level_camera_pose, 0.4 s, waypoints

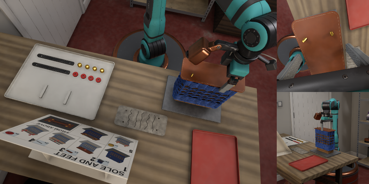R 338 574 327, 0 100 0, -23 0 -97, 110. Base. Camera 826, 4 91 40, 100 -5 0
R585643332500600500477500403110 B500500500

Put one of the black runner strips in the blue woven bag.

R584635332500600500477500403110
